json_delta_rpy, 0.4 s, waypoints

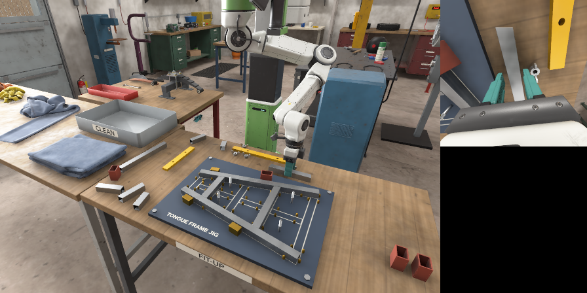R 484 327 27, 0 0 -100, -100 1 0, 41. Base. Camera 1398 492 658, -76 -42 -50, -47 88 -1

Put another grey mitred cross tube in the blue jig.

{"arm": {"position": {"x": -0.2, "y": 0.5, "z": -0.4}, "grip": 0.01}, "base": {"forward": 0.0, "left": -0.1, "turn_left": 0.0}}
